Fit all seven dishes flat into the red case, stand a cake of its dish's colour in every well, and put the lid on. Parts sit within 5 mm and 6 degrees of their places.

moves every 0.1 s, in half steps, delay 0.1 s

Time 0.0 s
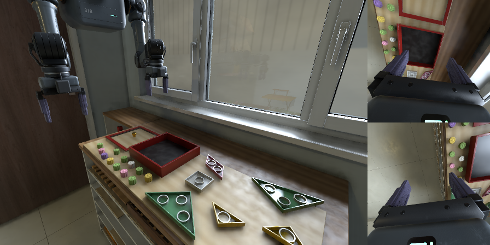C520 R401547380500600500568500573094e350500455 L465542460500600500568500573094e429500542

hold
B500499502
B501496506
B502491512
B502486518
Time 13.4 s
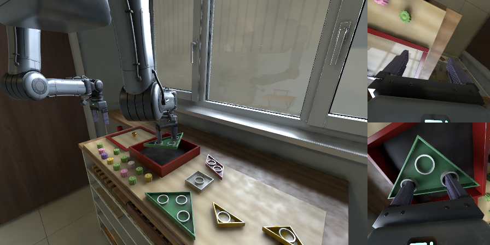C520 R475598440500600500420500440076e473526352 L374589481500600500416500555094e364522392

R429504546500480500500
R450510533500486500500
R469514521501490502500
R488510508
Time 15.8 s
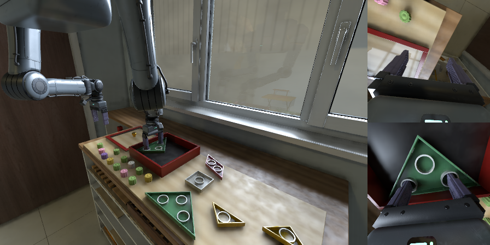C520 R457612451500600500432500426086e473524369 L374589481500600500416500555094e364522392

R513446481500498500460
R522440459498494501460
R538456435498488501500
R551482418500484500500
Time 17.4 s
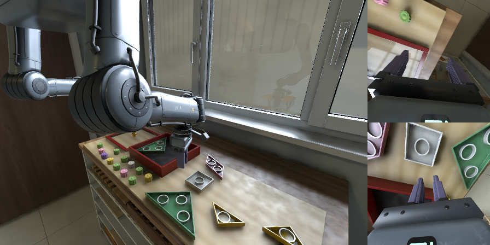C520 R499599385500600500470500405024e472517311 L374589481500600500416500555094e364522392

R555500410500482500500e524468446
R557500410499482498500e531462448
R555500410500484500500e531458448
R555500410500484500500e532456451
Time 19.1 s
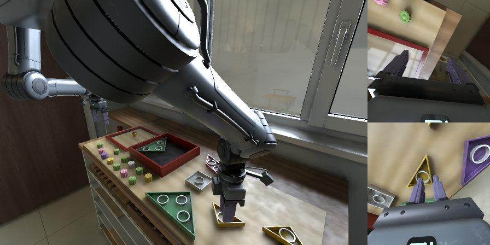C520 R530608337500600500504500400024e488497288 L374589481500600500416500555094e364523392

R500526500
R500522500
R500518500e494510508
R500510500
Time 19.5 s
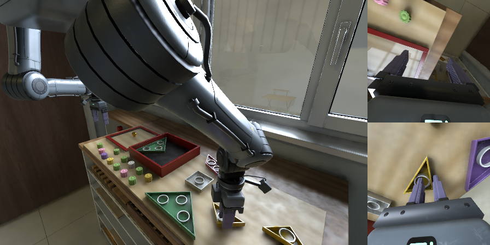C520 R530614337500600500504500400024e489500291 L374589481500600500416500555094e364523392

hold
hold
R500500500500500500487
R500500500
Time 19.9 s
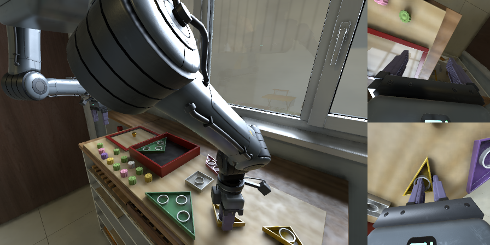C520 R530615337500600500504500400024e488501291 L374589481500600500416500555094e364523392

hold
hold
hold
hold
hold
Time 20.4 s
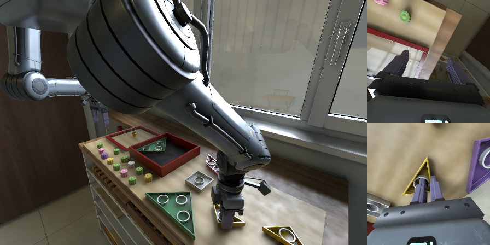C520 R530615337500600500504500400014e488501291 L374589481500600500416500555094e364523392

R500500500500500500496
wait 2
R500482500500500500490
R498460501
R495438510
R488426527
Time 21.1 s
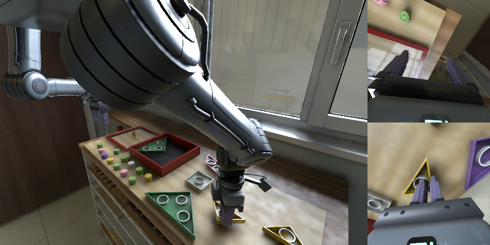C520 R530611337500600500504500400013e488499289 L374589481500600500416500555094e364523392

R474442557e492506502
R464468581e491530524
R453486595e496540539
R454496597e497546547
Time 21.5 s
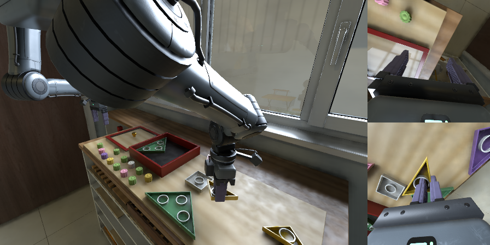C520 R524598349500600500504500400013e486499290 L374589481500600500416500555094e364523392

R456500597e492548553
R455500595e490548558
R454500597e489546563
R453500595e486546568
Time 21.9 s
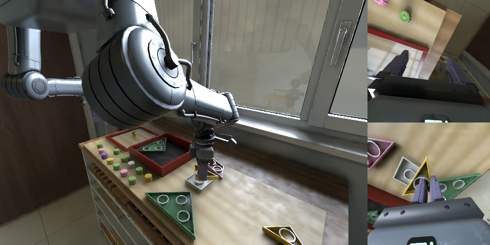C520 R514598370500600500504500400013e485510301 L374589481500600500416500555094e364523392

R455500595e483542571
R455500595e482538573
R453498595e484532573
R453498595e488528571
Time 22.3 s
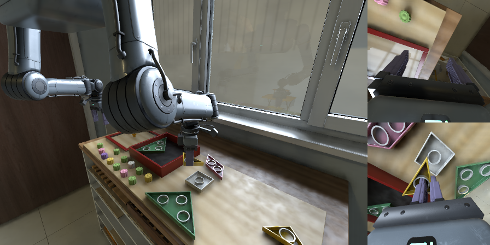C520 R503598391500600500504500400013e481519317 L374589481500600500416500555094e364523392

R455500595e492522572
R455500595e498518570
R455498595e502514571
R455498595e505510574
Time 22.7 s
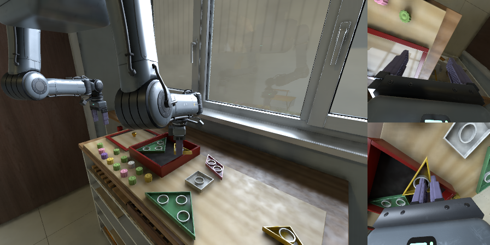C520 R493598413500600499504499400013e479524334 L374589481500600500416500555094e364522392

R458502590e509506573
R462506582
R471512560
R482514535
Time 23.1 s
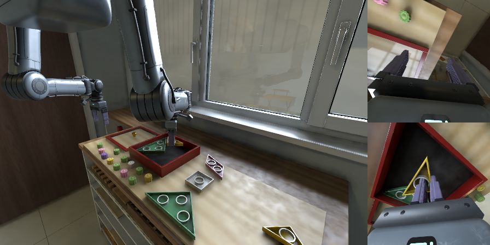C520 R483599433500600499504499400013e480526351 L374589481500600500416500555094e364523392

R492510515
hold
hold
hold
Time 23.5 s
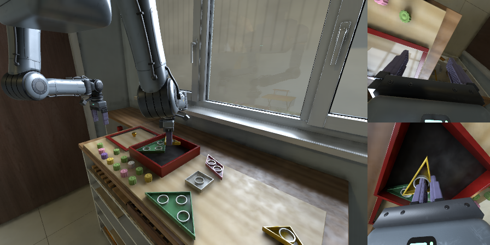C520 R480601438500600500504500400013e483525355 L374589481500600500416500555094e364523392

R502504499502500499500
R502512499
R500528500
R499538503
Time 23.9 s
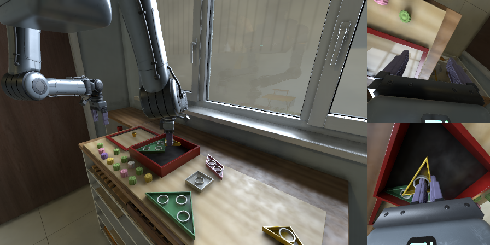C520 R481603438500600500504500400013e484525355 L374589481500600500416500555094e364523392

R501536502
R502530499
R499526498
R500520500500500500510
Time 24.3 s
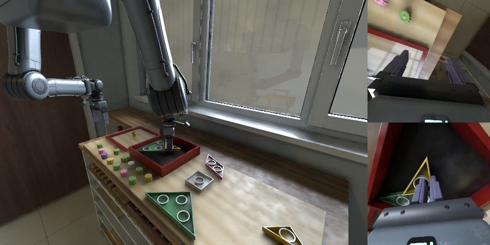C520 R481611438500600500504500400013e488524357 L374589481500600500416500555094e364523392

R500510500
hold
hold
R500500500
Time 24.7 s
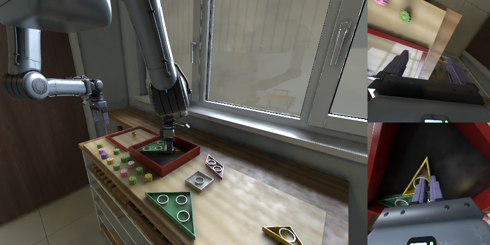C520 R481613438500600500504500400014e489524358 L374589481500600500416500555094e364523392

hold
hold
hold
R500482500
R499460496500498500540
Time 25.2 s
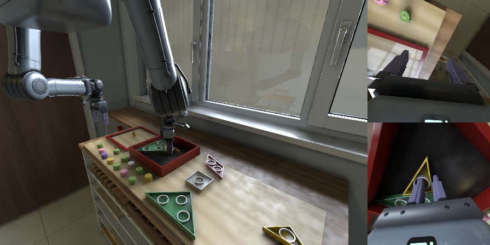C520 R481612438500600500504500400023e489524358 L374589481500600500416500555094e364523392

R501446477500496500540
R503440453500492500540
R509458424500482500540
R511480404498476501540
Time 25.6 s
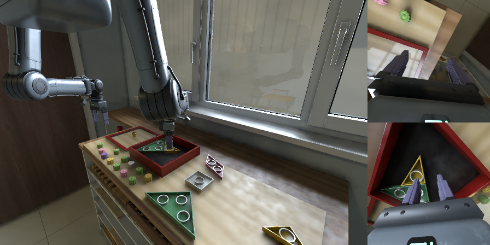C520 R481600431500600501509501400049e485525350 L374589481500600500416500555094e364523392

R511494393497474499530e501488407
R511500391500474500500
R511502391498472501500
R511502393498472501500
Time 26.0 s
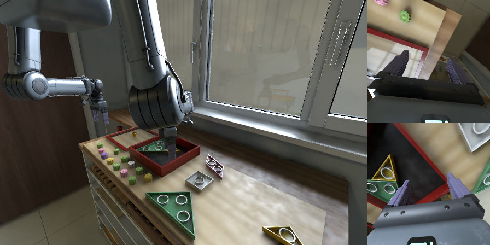C520 R484599407500600501529501404086e486522329 L374589481500600500416500555094e364522392

R509502394500474500500
R509500392500474500500
R509500394498474501500
R510502396500474500500e559420430
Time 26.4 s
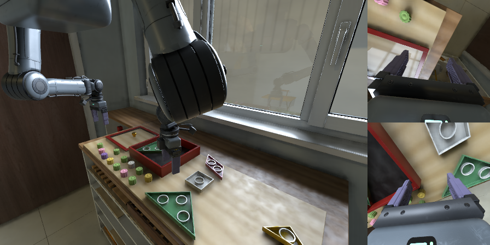C520 R486599383500600500549500413086e500510310 L374589481500600500416500555094e364523392

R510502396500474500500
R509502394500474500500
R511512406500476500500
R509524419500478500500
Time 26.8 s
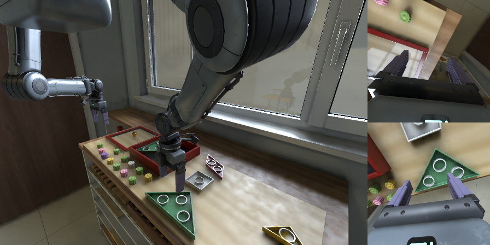C520 R489600360500600500565500424086e513491296 L374589481500600500416500555094e364523392

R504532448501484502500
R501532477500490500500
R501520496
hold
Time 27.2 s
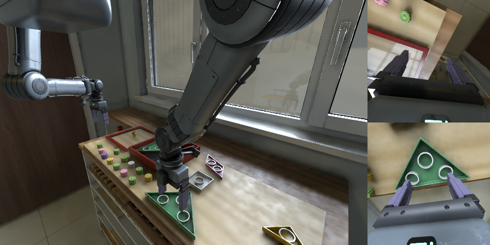C520 R490606350500600500573500432086e517485294 L374589481500600500416500555094e364523392

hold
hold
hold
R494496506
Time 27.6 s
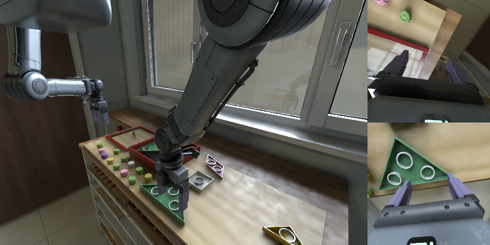C520 R490606350500600500573500432086e516486294 L374589481500600500416500555094e364523392

R486492515
R476494529502500499500
R470500537501500497500
R475510532501498497500
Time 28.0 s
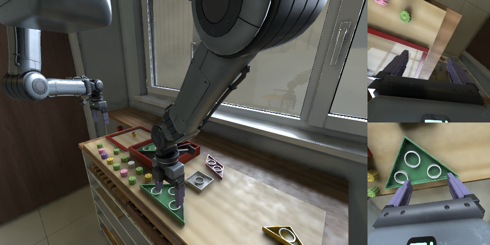C520 R486605355501600501573500432086e515488295 L374589481500600500416500555094e364523392

R483516520
hold
R498502501
hold
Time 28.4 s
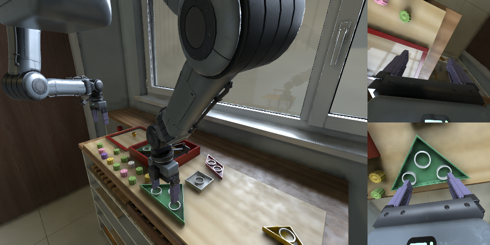C520 R483607358502600501574499432086e512493297 L374589481500600500416500555094e364523392

hold
R501492502e496498495
R501484502499500503500
R498492507
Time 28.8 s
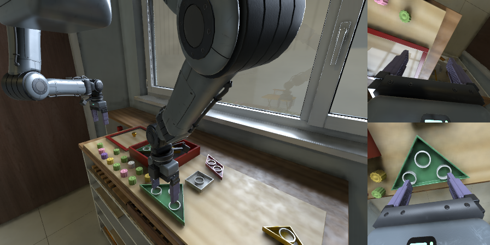C520 R483606358501600501574500432086e511493296 L374589481500600500416500555094e364523392

R498504513498500501500
R497506511
hold
hold
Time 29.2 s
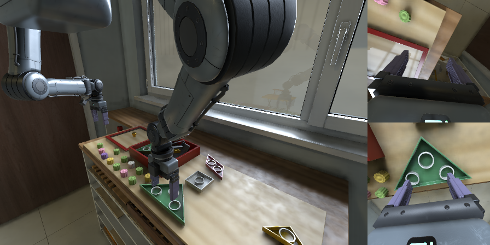C520 R482606360500600500574500432086e510494297 L374589481500600500416500555094e364523392

hold
R500514500501500502500
R502528499
R502530499
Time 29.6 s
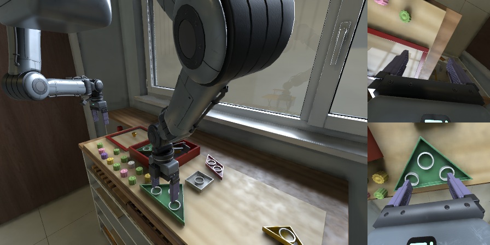C520 R483609360500600500574500432086e510495297 L374589481500600500416500555094e364523392

R500526500
R500522500
R500518500
hold
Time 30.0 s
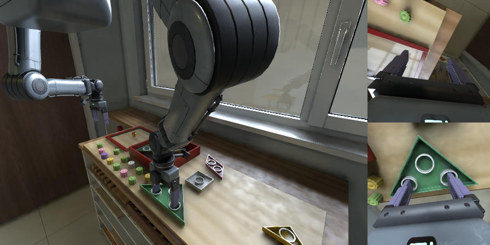C520 R483614360500600500574500432086e508498299 L374589481500600500416500555094e364523392

hold
R500500500500500500488
hold
hold
hold
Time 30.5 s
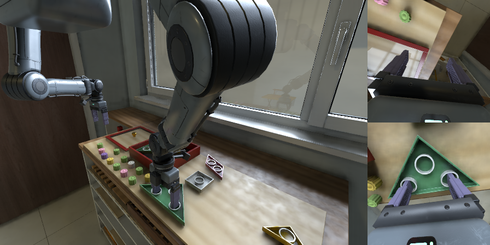C520 R483615360500600500574500432085e508498299 L374589481500600500416500555094e364523392

hold
hold
R500482500500500500460
R501460502500500500460
R499438509500500500460
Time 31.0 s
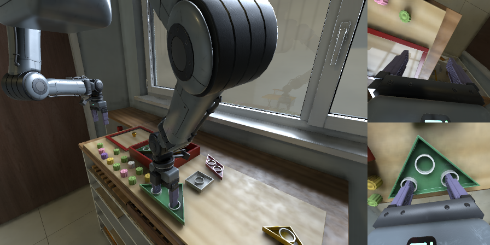C520 R483613360500600500574500432077e508498299 L374589481500600500416500555094e364523392

R494426519
R479442551e485516505
R468468582e452556528
R459486600e438578548
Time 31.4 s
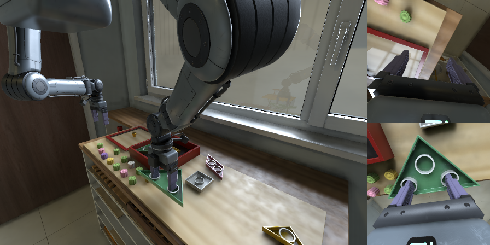C520 R481600366500600500574500432077e510496298 L375589480500600500416500555094e364523392

R460496602e433578560
R463498598e431572567
R462498597e436564574
R461500599e441554578
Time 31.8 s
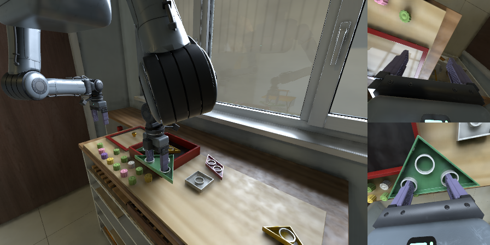C520 R472598388500600500574500432076e495512311 L374589481500600500416500555094e364522392

R461500599e449544582
R464500594
R467504585
R476510563
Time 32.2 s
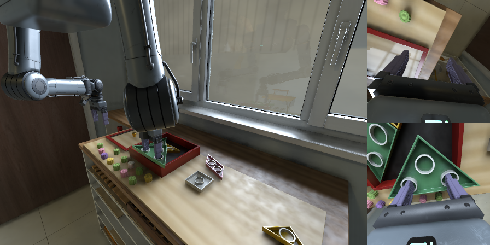C520 R463598409500600500574500432076e483523329 L374589481500600500416500555094e364523392

R487514536
R494510515
hold
hold
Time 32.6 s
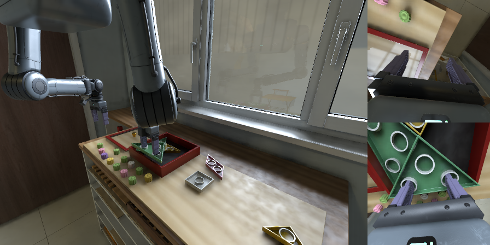C520 R459601419500600500574500432076e483525339 L374589481500600500416500555094e364523392

hold
hold
R502506499
R501514497
R499526498
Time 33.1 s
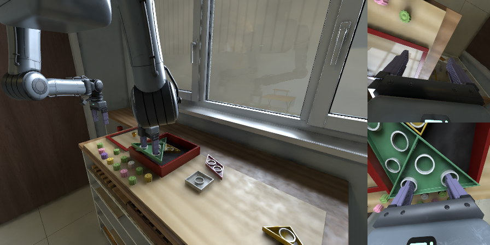C520 R459602419500600500574500432076e483525339 L374589481500600500416500555094e364523392

R497536497502502499500
R499536498
R502530499500500500500
R500524500
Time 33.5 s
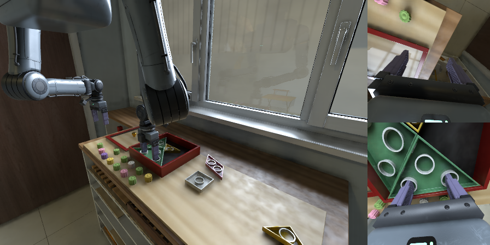C520 R459609418500600500573500432076e489524342 L374589481500600500416500555094e364523392

R498518501500500500510
R500510500
hold
hold
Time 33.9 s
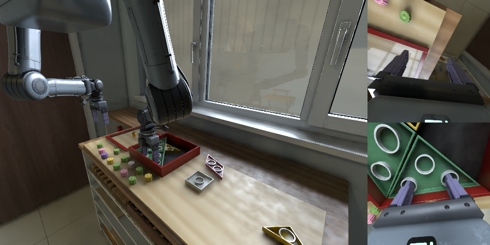C520 R459613418500600500573500432082e490524344 L374589481500600500416500555094e364523392

hold
hold
R500480500
R501460497500500500460
R510446480
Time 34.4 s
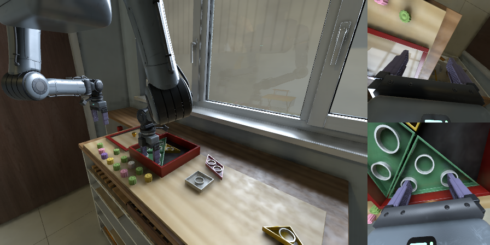C520 R459611418500600500573500432086e490524343 L374589481500600500416500555094e364523392

R526440458
R545458433e486486418
R557482416e507476413
R561494410e528468417
